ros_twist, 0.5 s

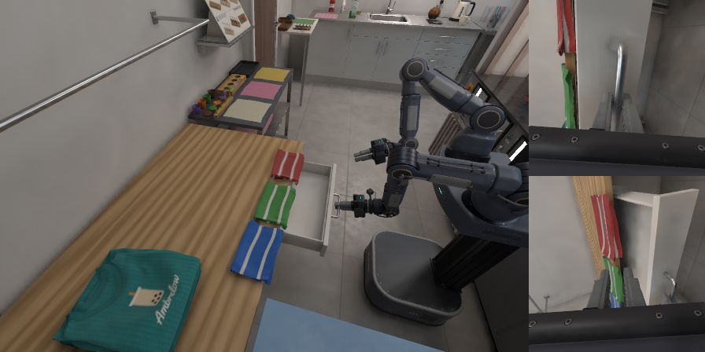R 502 -89 909, 90 24 -37, -38 0 -93, 18. L 546 96 746, 95 0 -31, -31 0 -95, 12. Base. Camera 669 901 1650, 21 -69 -69, -96 -29 0

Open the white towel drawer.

right_twist: {linear: {x: 0.000, y: 0.000, z: 0.000}, angular: {x: 0.00, y: 0.00, z: 0.00}}
right_gripper: {position: 0.018}
left_twist: {linear: {x: -0.033, y: -0.002, z: 0.000}, angular: {x: 0.00, y: 0.00, z: 0.00}}
left_gripper: {position: 0.008}
cmd_vel: {linear: {x: 0.000, y: 0.000}, angular: {z: 0.000}}
